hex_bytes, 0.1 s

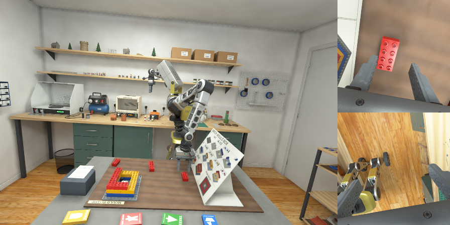R -191 95 1676, 0 100 0, -1 0 100, 110. L 125 488 833, 0 100 -1, -100 0 -7, 52. Base. Camera 1379, 1 18 98, 100 -7 0

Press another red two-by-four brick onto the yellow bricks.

8008008008008008000007FD7E0815800800800862800800800
